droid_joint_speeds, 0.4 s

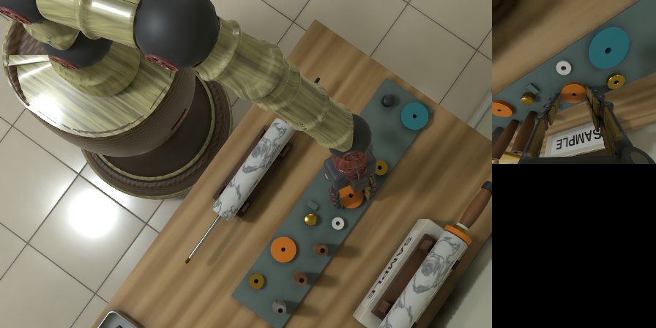R joints -13 -1 69 73 -35 26 74, 622 71 35, 33 -18 -93, 50 87 1, 55. Torso joints 243. Base. Camera 467 -99 1352, -6 7 -100, 83 56 -1

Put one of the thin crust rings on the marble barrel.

[0.00, -0.04, -0.01, 0.01, 0.04, 0.03, -0.04, 0.64, -0.007, 0.000, 0.000, 0.000]
